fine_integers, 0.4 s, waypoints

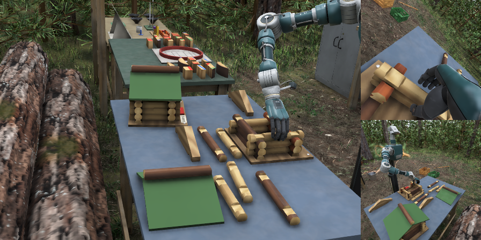R 461 -72 97, 1 0 -100, 22 98 0, 49, tips 15 15 124, 21 78 126, 4 78 126, -12 79 121, -28 82 109. Base. Camera 1525 1010 789, -45 -79 -41, -88 48 4
46145,-7214,9734,3386,31083,12,4870,1474,1473,12447,2066,7847,12591,383,7841,12564,-1223,7878,12129,-2772,8185,10949,0,0,0

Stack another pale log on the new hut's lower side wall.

47497,-8781,14653,6075,30718,-348,4858,1487,1405,12447,2062,7855,12588,387,7835,12559,-1215,7890,12121,-2760,8187,10968,-1,0,0
